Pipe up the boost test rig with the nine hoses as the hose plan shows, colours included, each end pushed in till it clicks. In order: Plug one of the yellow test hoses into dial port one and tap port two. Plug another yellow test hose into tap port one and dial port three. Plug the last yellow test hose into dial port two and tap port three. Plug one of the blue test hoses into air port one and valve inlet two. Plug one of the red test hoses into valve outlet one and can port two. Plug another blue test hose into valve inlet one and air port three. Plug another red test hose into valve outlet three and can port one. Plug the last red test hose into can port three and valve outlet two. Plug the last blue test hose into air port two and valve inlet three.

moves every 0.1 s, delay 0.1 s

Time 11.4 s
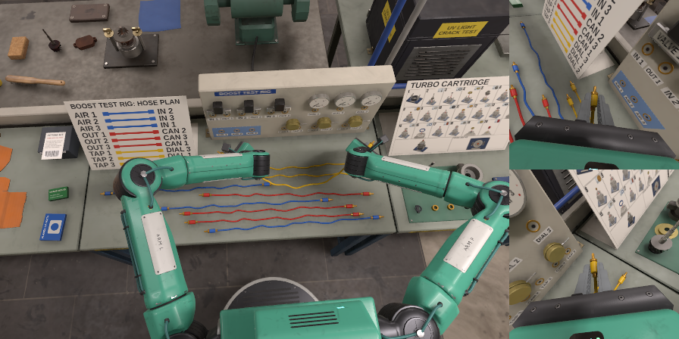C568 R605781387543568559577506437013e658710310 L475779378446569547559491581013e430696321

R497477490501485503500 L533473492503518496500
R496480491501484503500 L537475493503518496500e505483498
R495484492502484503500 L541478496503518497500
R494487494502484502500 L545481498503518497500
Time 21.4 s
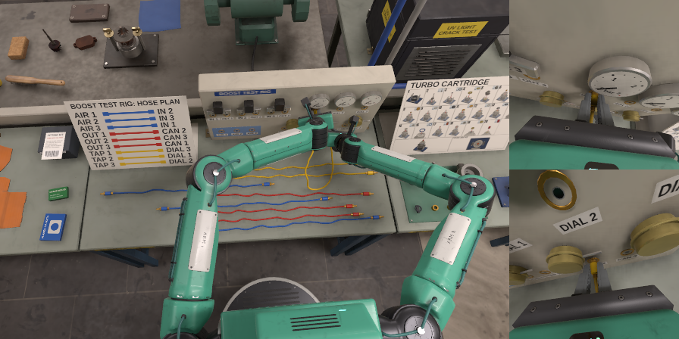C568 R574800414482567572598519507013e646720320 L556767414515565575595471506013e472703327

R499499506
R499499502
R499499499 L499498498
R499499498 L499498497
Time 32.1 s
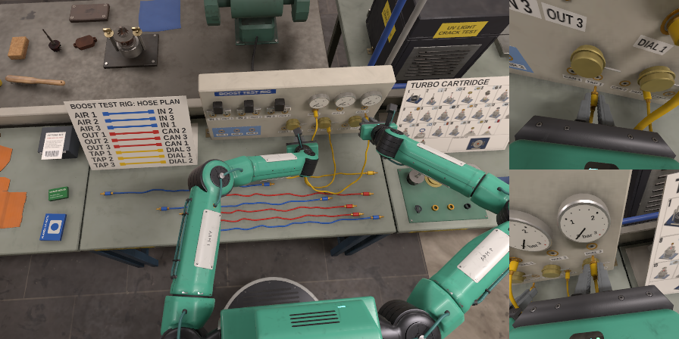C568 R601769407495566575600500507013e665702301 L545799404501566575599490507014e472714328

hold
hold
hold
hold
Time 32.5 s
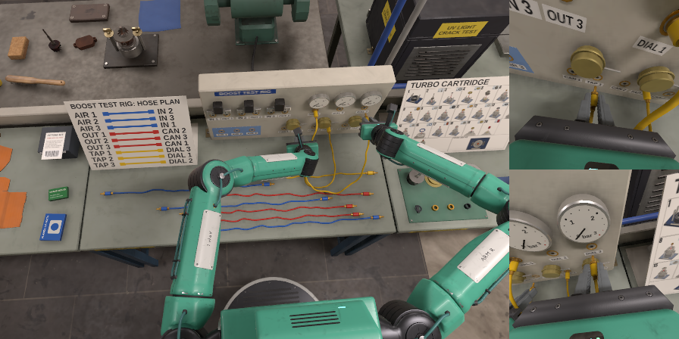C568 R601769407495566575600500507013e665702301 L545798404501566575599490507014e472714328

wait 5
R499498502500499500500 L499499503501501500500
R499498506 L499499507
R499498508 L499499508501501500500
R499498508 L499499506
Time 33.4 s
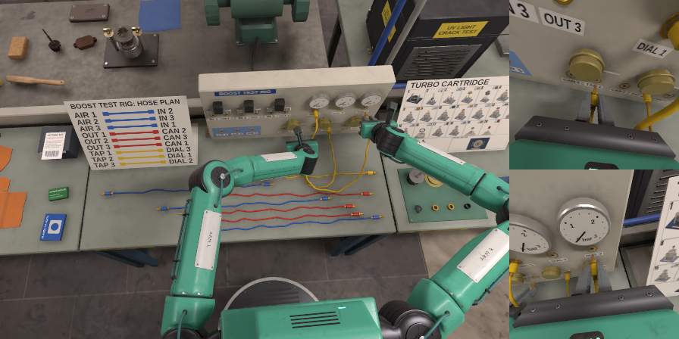C568 R601768409494566575600500508013e664702302 L545798406502565576599490506014e472714328

R498498507 L499499506
R498498506 L499499506
R499499506 L499499506
R499499506 L499499506
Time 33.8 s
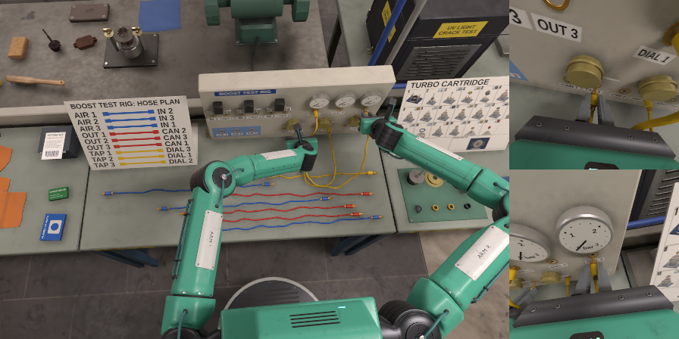C568 R601768413494566575600500508013e662702304 L545799409502565576599490506014e473715328

R498499506 L499499506
R498498506 L498498506
R499498505 L499498506
R499498504
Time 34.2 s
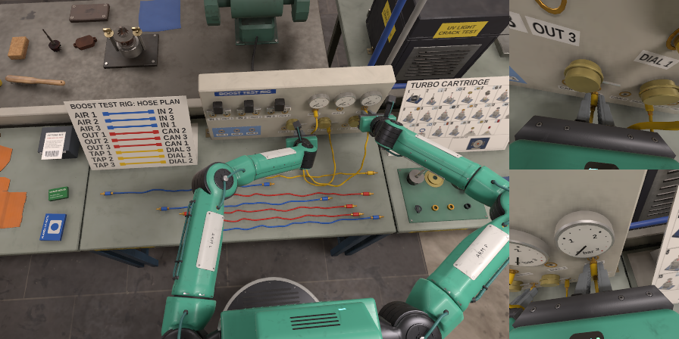C568 R601769415494566575600500507013e661702306 L545799411502566576599490506014e474717327

L499498503
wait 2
R498498506 L499497506
R498498511 L498497511e501511499
R498498513 L498497514500500499500e501512499
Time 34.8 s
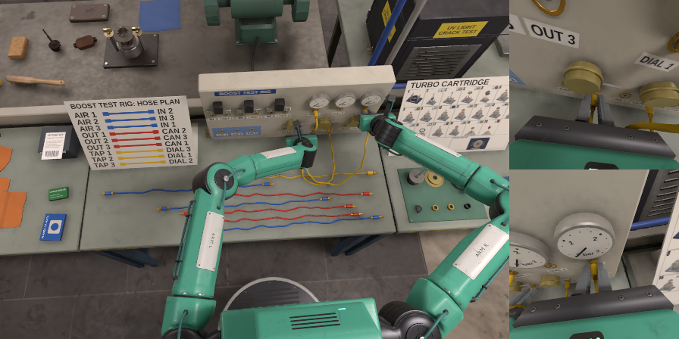C568 R601769415494566575600500507013e660702307 L545799412502566575599490506014e475717327

R498498515501499500500 L498497515e500512499
R498498511502500500500 L498497513
R498498510505500500500 L499497511504500500500
hold
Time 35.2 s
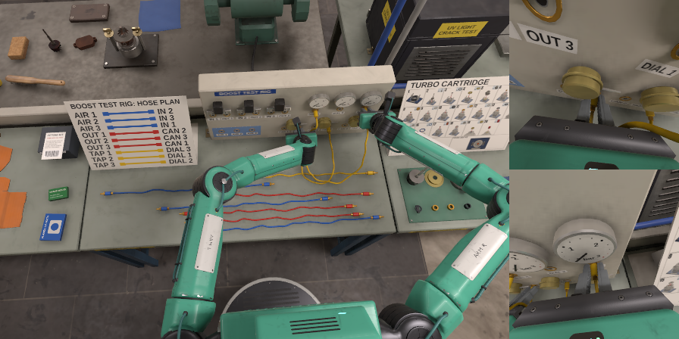C568 R601769417495567574600500507013e659701308 L544799413502567574599490506014e474721327

hold
hold
R498498505502499500500 L499497506
R499498501 L499497502502501500500
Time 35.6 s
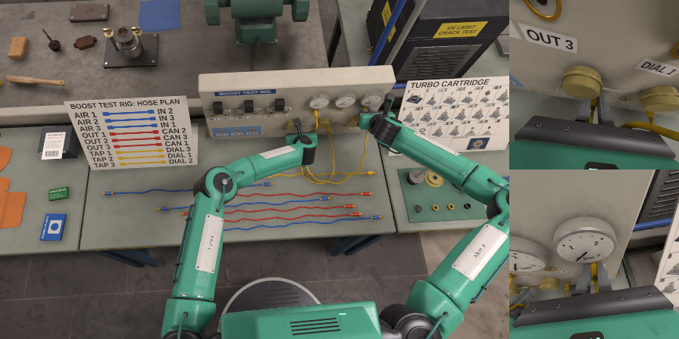C568 R601769417495566575600500507013e659702308 L544799413502566575599490506014e474721327

R499498498501500500500 L499497499
R499498497 L499497498
hold
hold
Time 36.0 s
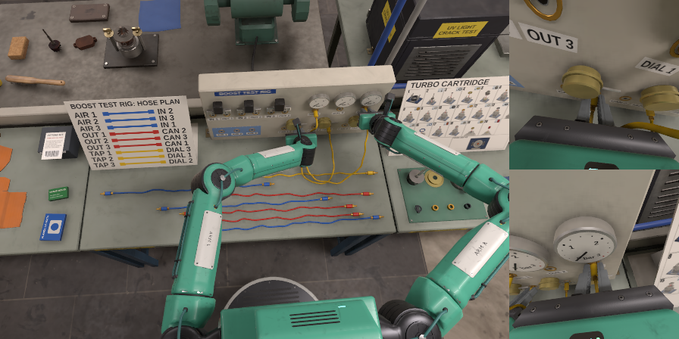C568 R601769417495566575600499508013e660702307 L544799413502566575599490506014e473720328

hold
L499497498
R499497496
R499497495
hold
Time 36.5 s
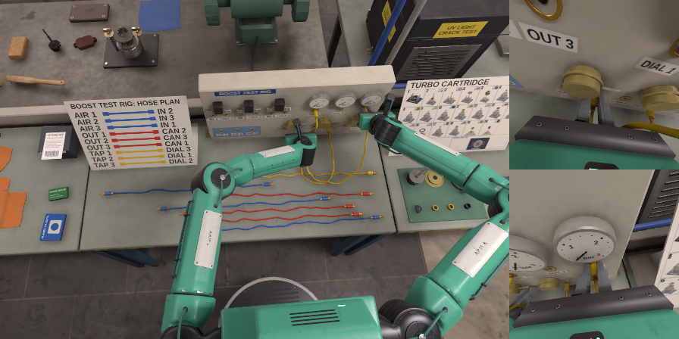C568 R601769417495566575600500508013e661702306 L544799413502565576599490506014e473719327

R499497494
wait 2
R499497496 L499497499
R499497498500500500510 L499497500501500500510
R499497498500500500506 L499497501501500500506
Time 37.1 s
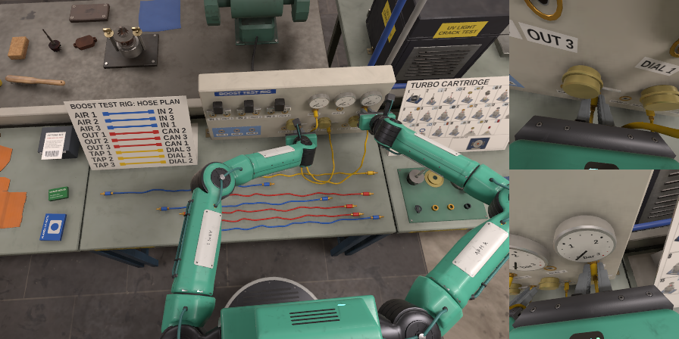C568 R601769416495566575600500508013e661702306 L544799413502566576599490506014e473719327

hold
hold
hold
hold
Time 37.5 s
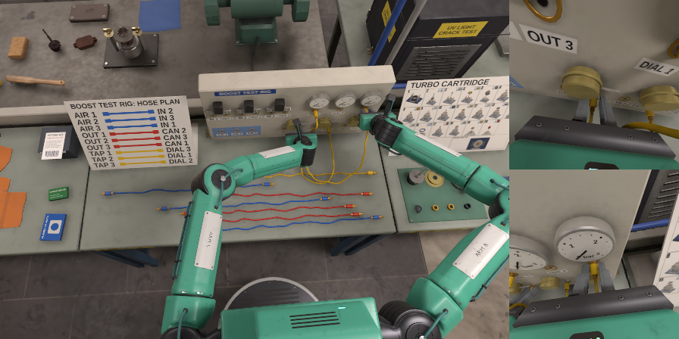C568 R601768416495566575600500508019e661702306 L545798414502565576599490505020e473720327

hold
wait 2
R498499501
hold
hold
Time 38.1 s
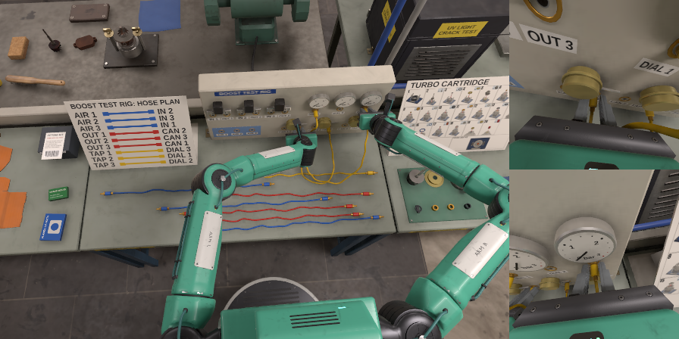C568 R601768417494566575600500508019e660702307 L545798414502565576599490506020e473720327

hold
R500490488e504495495 L498490489
R501482478500500500505e511490486 L497480479500500500504
R501479470 L495474470
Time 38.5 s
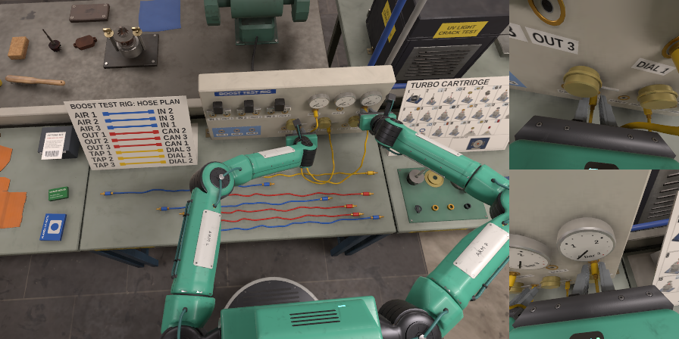C568 R601765413494566575600500508023e663700304 L544795410502565576599490505024e470716328

R501484466 L493472465499499501500
R501488464 L490468463
R501492464 L489468461499500501500
R501493464500501500500 L486467460499499502500
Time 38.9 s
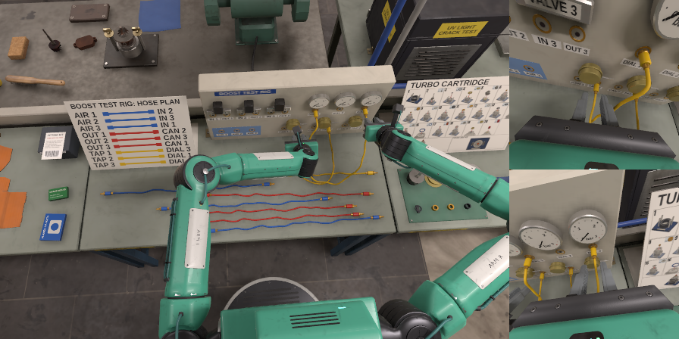C568 R602760400494566575600500508024e668699297 L542783397501565576599491506024e464706328

R501494464500503500500 L482468460499497502500
R503496466499507500500e509502486 L474470463499493502500
R504497470499511500500e504499493 L466473467498488502500
R505500479500515500500e498498503 L459482476498484501500
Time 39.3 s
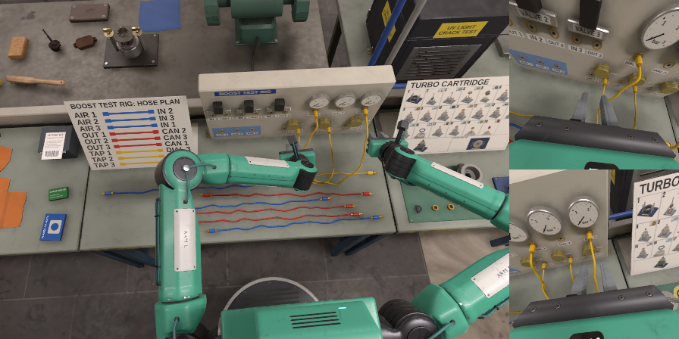C568 R603758385500566575600500500024e674701288 L533770381495565575599493512024e455694326

R507503488500518500500 L457491485499482501500
R507505494499519500500 L457496491499481501500
R506505495500519500500 L458498493499481501500
R506505495500519500500 L458498493499481501500
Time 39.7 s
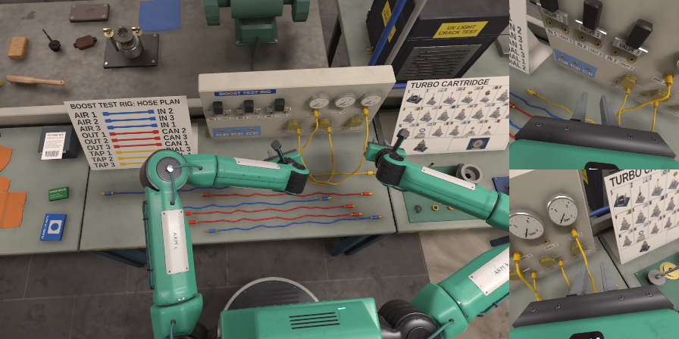C568 R606760381519566573597500475024e672700291 L516766376476567571593495537024e448689324

R506505494500519500500 L459499493499481501500
R506507495500519500500 L461501493499481501500
R505509495500519500500 L463504494499482500500
R504511495500519500500 L465507495499482500500
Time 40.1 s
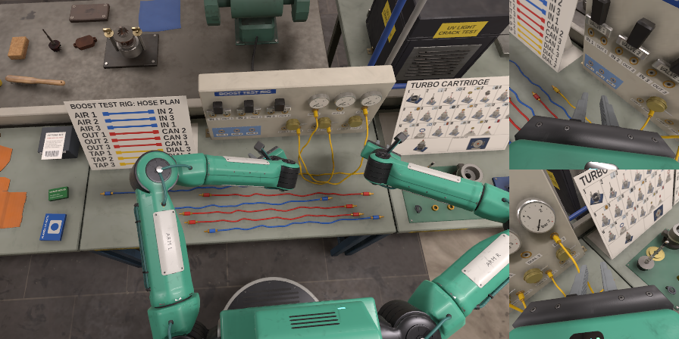C568 R609763379538566565586501449024e667700298 L499766373457567560579496561024e442689323

R503513496500519500500e481502523 L467509495499481501500
R502515496499519500500e480503523 L470511494500481501500
R502516496499519500500e480506522 L472513495500482501500
R502517495500519499500 L472516495499482501500
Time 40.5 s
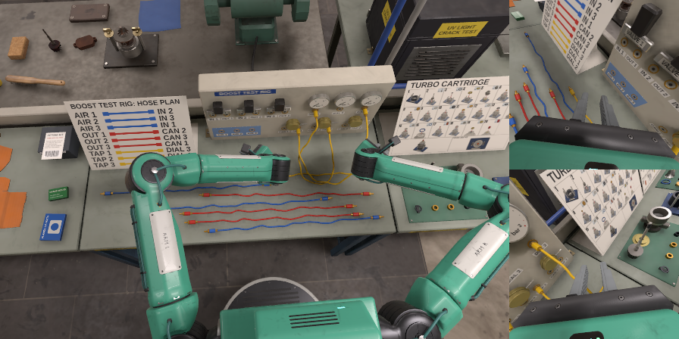C568 R611769378554567551568500427024e660701307 L486771372442567546560497580024e438692323

R501517496500518499500 L473516495499482500500
R500519496500518500500 L474516495500482500500
R500519495500519501500 L475517495500482501500
R501520495500519500500 L475518495499481501500
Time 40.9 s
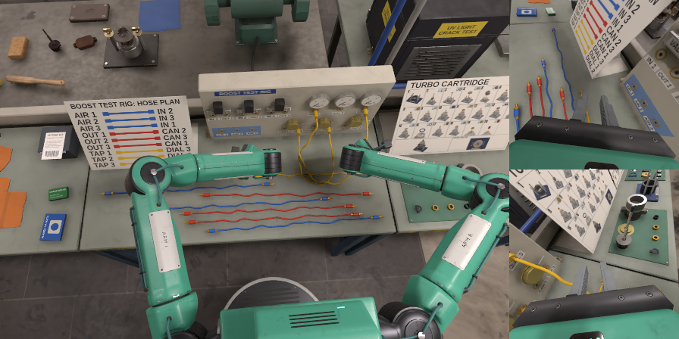C568 R612778377566567534546500411024e652706315 L475778370432567528536498593024e436699323

R502522496500519500500 L476520495499482500500
R503528497500519500500 L477527495500482500500
R505533497500518500500 L479533496500483500500
R507537498500515500500 L484536497500485500500
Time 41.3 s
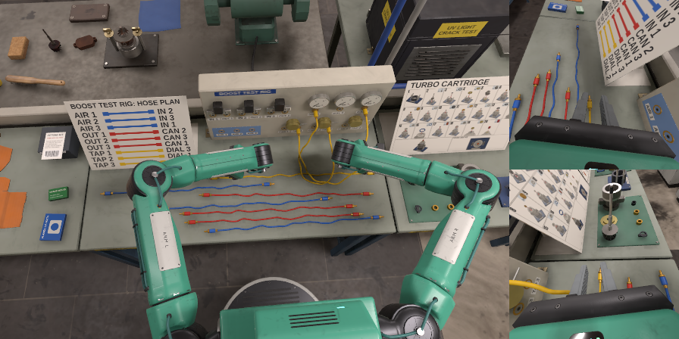C568 R613789375573567514519500402024e646713320 L465789369426567508510500600024e434707324

R508534499500512500500 L489533498500488501500
R505521499 L494521498
L498506498500498500500
hold
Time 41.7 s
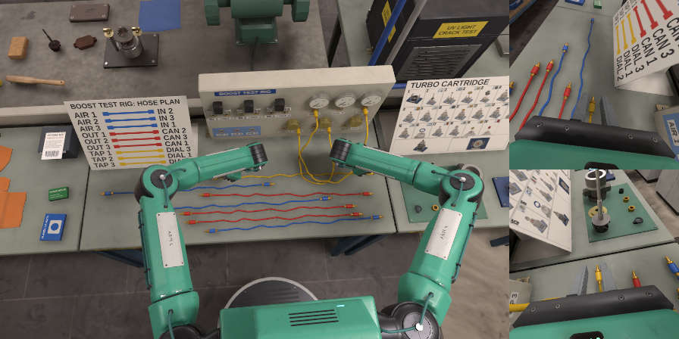C568 R616801376575567503505500400024e641722323 L461801369425566497496500600024e435717324

hold
hold
R500512498500501500500 L500512501
R500525496500502500500 L501524501
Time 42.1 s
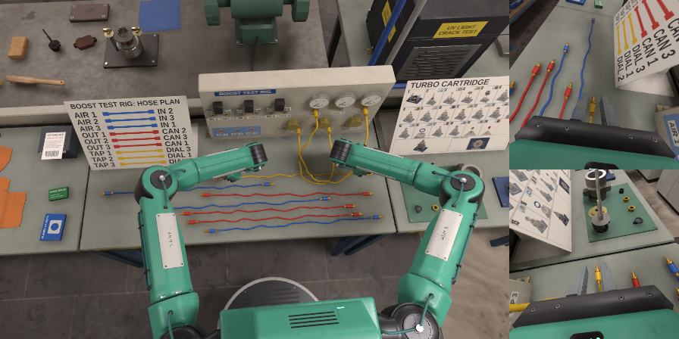C568 R616801375574567504505500400024e642722323 L461801368426567496495500600024e435718324

R500531496 L501529500
R499527498 L501526500
R499521498 L500521499
R499515498 L500515498
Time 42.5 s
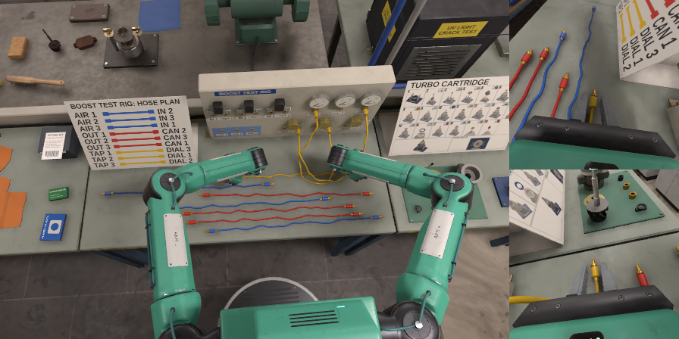C568 R616814374575567502503500400024e639728324 L462813369425567496495501600024e439725324

R500507499 L499507499
hold
hold
R499499499500501500476 L499501499500501499476
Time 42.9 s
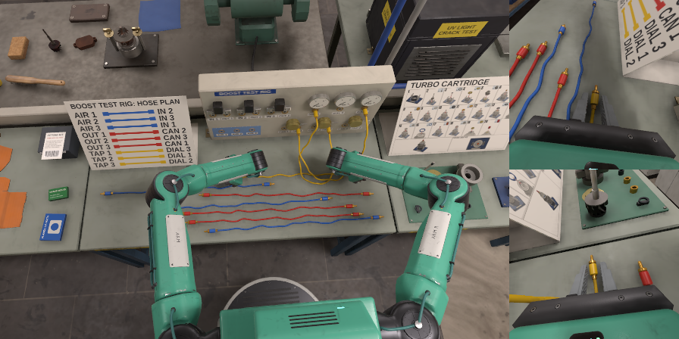C568 R616816374575567502503500400024e638730324 L462816369425567496495500600024e440728324

hold
hold
hold
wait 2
R496482499500496500500 L503484498500503499500
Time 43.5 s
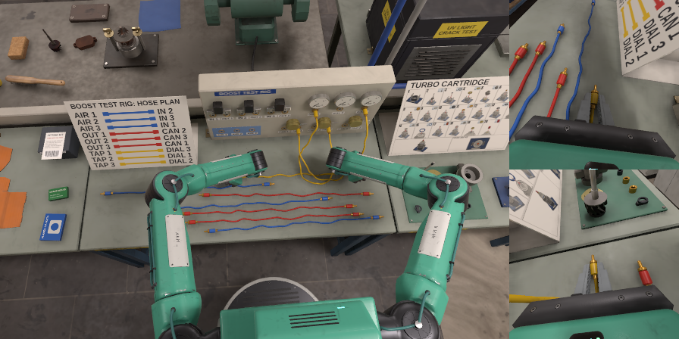C568 R616816374575567502502500400014e637730324 L462816369426567497496500600014e440727324

R492464499500493500500 L508466499501506499500
R489451498501490500500 L512452500503509498500
R490448498501488500500 L515449499503511497500
R494452500500486500500 L520452501503513497500
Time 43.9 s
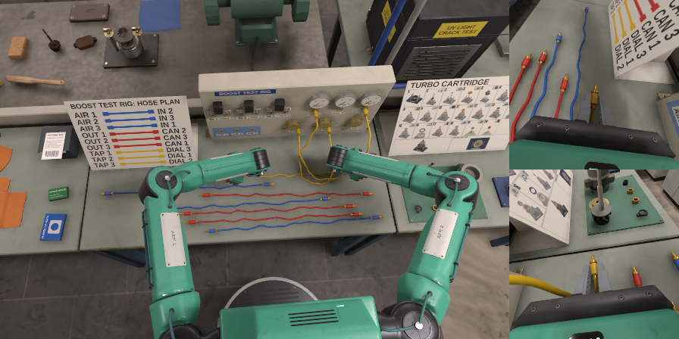C568 R613804374574567509512500401014e641723323 L465804369427568505504498600014e437719324

R499459503500483500500 L526459502503516497500
R504467505500482500500 L530467503504517497500
R507473505500482500500e519479485 L531472503505517496500
R507476505501481500500 L531474503504518496500
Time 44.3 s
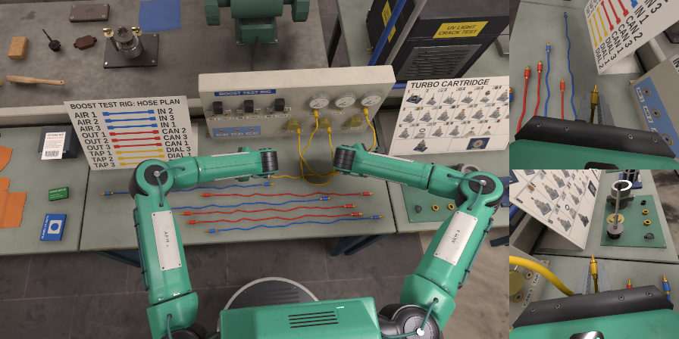C568 R613787375569567527535501406014e649712318 L476786370434571524527492596014e436705324

R507476505501481500500 L531475503504518496500
R506476505500481500500 L532475503505518496500
R506476505500481500500 L533475502505518496500
R506478505501481500500 L534476502504518496500
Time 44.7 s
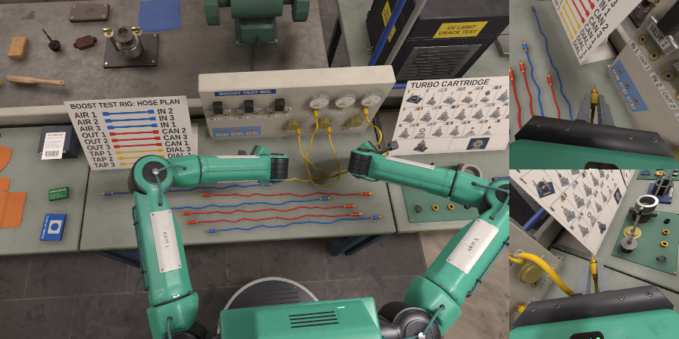C568 R616777378559567545560501420014e658705309 L489776372447572545550484585014e437697324

R506480504501481500500 L536478503504518496500
R505485504500481500500 L539481503504517496500
R504488504500482500500 L542483504504517496500
R504492503501482500500 L547486504505518496500e518492502
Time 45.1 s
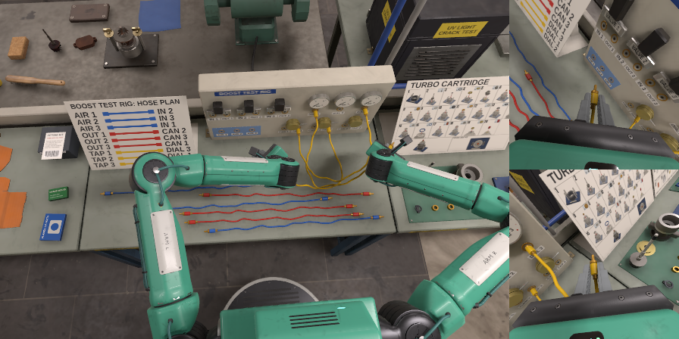C568 R619769381542567562582501443014e670703295 L508765374467571563571475566014e442691323

R503496502501481501500 L551488505505518495500e521496503
R503500502501482501500 L555490505504518495500
R502501502501482500500 L557493505504517496500
R501504502500483500500 L556495505504517496500
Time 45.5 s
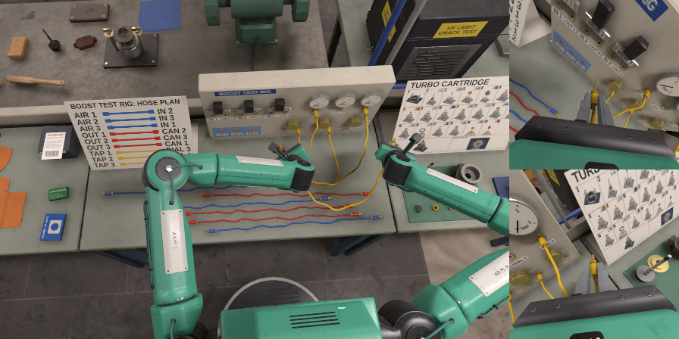C568 R620768382525566570593503464014e675704286 L528761376487568572582467546014e449690324

R501506502500483500500 L556496506504516496500
R498509504501484500500e504502491 L555497509504515496500
R494514508501485500500e500502500 L554499512504515496500
R487523514500487500500e494508514 L549502519504513497500
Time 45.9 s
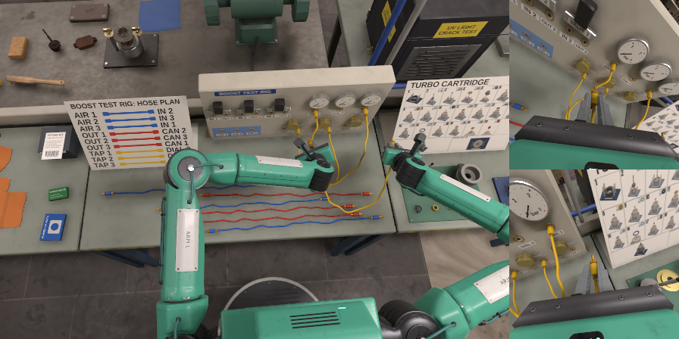C568 R621772384505566575600503491014e679706279 L555760380510563577589460521014e464694326

R481532520500490500500e489511525 L543506525503510497500
R476536524500493500500 L534508529502506498500
R474537525500496500500 L525509529501503499500
R474536524500498500500 L519509528501502499500
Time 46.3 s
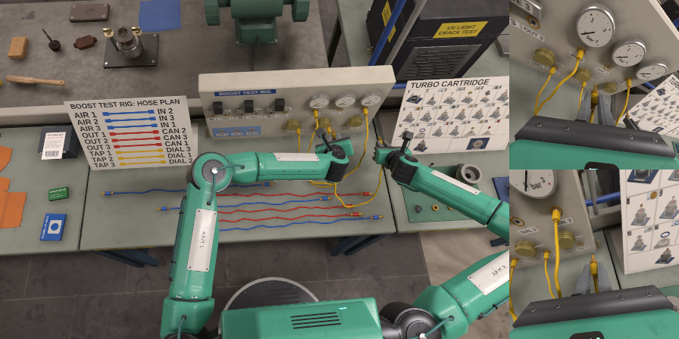C568 R614784392495566575600503504014e675710288 L572762389521560577590458509014e474699327

R477531522501499500500 L515508525501502499500
R484521518501499500500 L510506521
R491511516 L504503518
R495505515 L500502517
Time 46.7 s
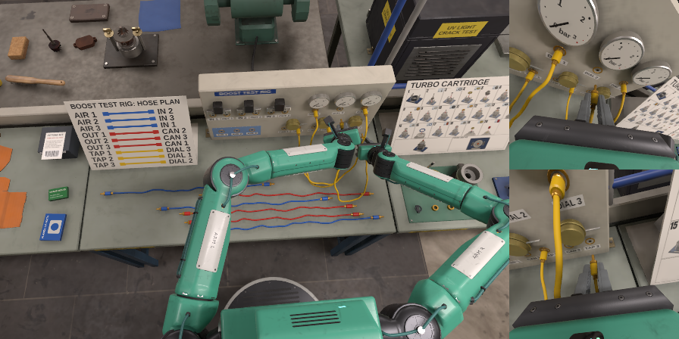C568 R605798402493566575600503507014e666716301 L579766401524560577590457506014e483706326

R497503514 L498502515
R498501509 L497501509
hold
hold
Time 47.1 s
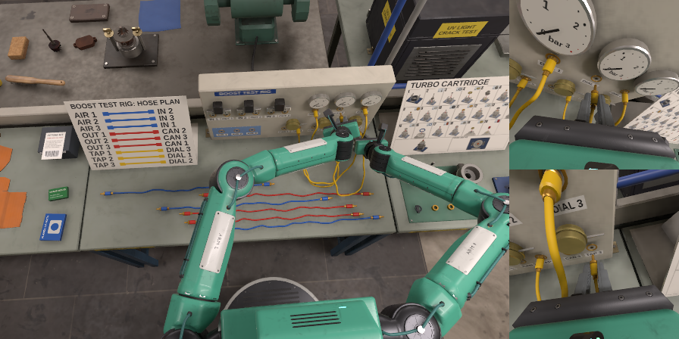C568 R604800408493566575600503507014e662717306 L579767408523560577590457506014e486708325

hold
hold
hold
hold
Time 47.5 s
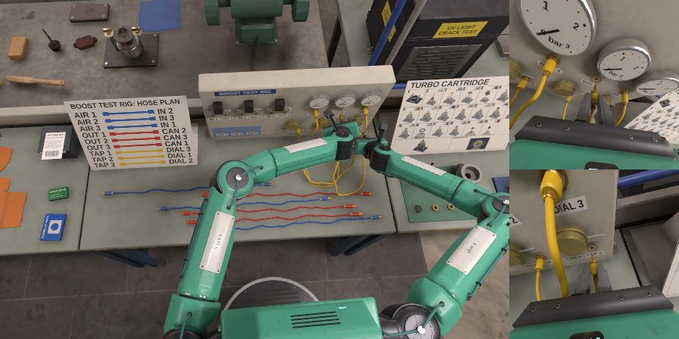C568 R604800408493565575600503507014e662717306 L579767407523560577590457506014e486708325

hold
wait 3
R500498504499499500500 L498499503500501500500
R500498509 L498499508
R499499510 L498498509
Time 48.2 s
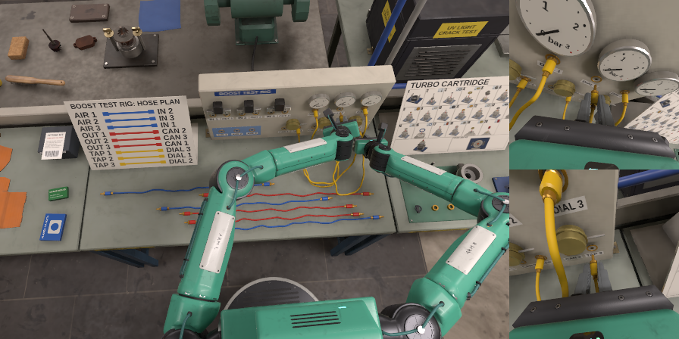C568 R604800409493566575600503507014e661717306 L579767408524560577590457506014e486709325

R499499508 L499498507
R498498507e492497508 L499498506
R498498506e492497509 L499498505
R498498507 L498498507
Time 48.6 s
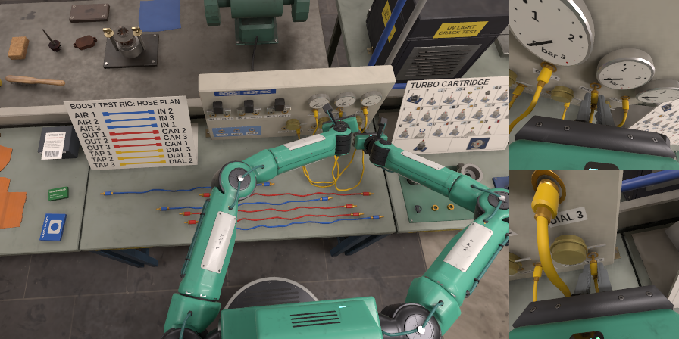C568 R604800413492566575600503508014e659716309 L579767412524560576590457506014e488709325

R499498508 L498498508
R499498507 L498498507
hold
hold
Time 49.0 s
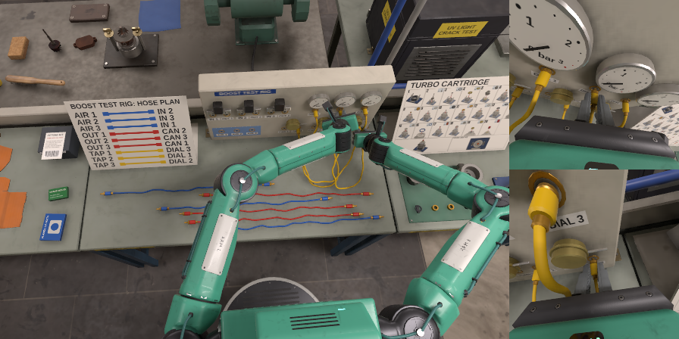C568 R604800415492567574600503508014e658716310 L579767413524561576590457506014e489711325

hold
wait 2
R499497507 L498498507
R498497511 L498498511
R498497514500500500500 L497498513501501499500
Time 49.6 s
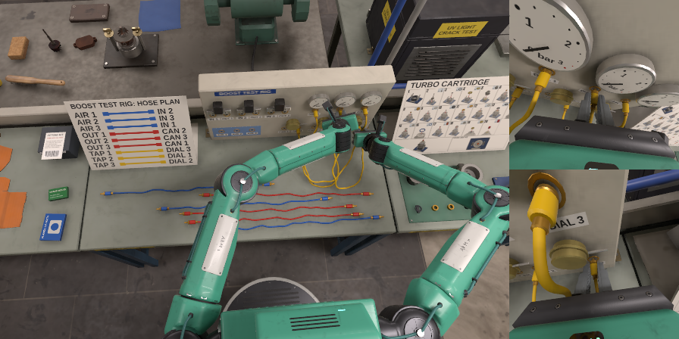C568 R604800415492567574600503508014e657715311 L579767414524561575590457506014e489712324

R498497515500500500500 L498498515
R499498513502500500500 L498498515503500499500
R499497510504500500500 L499499510504499500500
R500497506 L499498505
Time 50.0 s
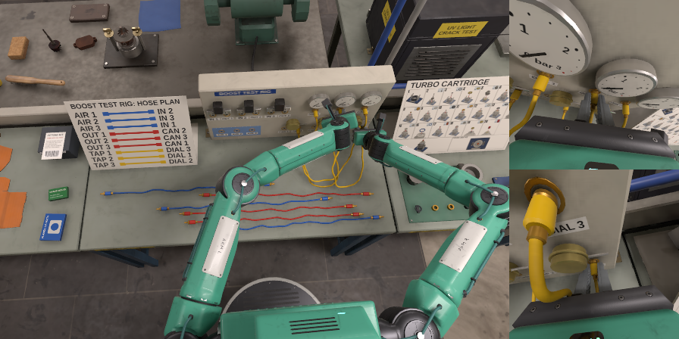C568 R604800416492567573600503508014e655715312 L579767415524561575590457506014e490713324

R499497501502500500500 L499498501
R499497499 L498498498502500499500
R499497498 L498498497
R499497498
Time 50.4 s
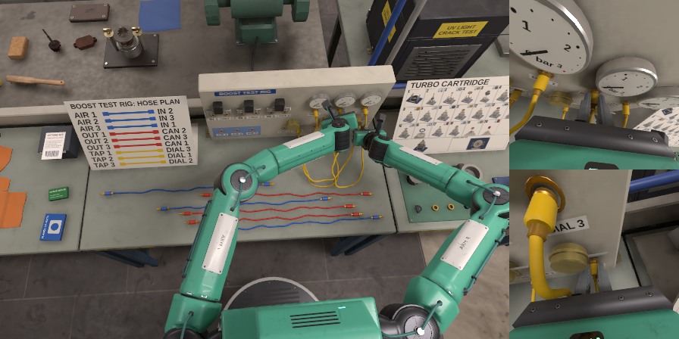C568 R604800416492567574600503508014e657716311 L579768415525560576590456505014e488711325

hold
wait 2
L498498497
L498497496
L498497495
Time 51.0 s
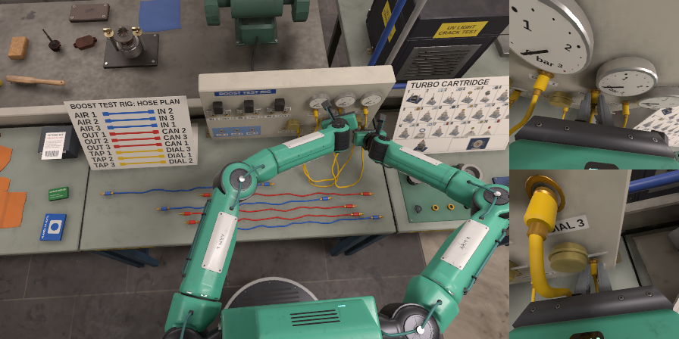C568 R604800416492566574600503508014e657716311 L579768415525559577590456505014e488711325

hold
hold
R499497499 L498497496
R499497501500500500510 L498497498500500500510
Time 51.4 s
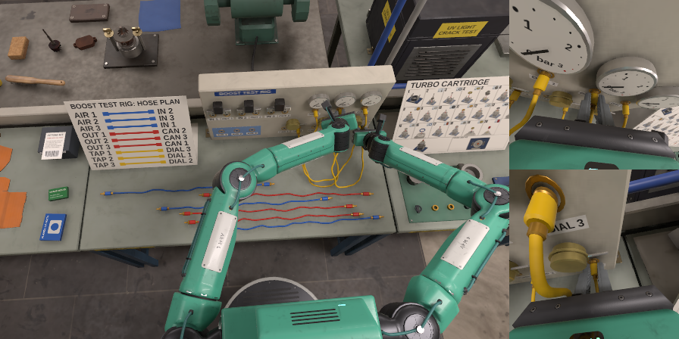C568 R604800416492566574600503508014e657716310 L579768415525559577590456505014e488711325

R499497501500500500506 L498497498500500500506
hold
hold
hold
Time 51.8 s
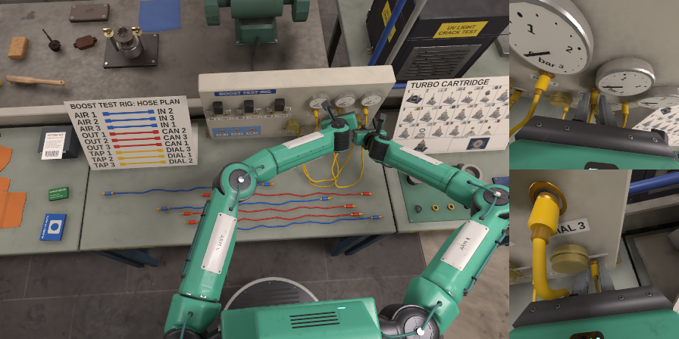C568 R604799417492566574600503508020e657716311 L579767414525559577590456505020e488711325

hold
hold
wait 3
L499499500
L499499500
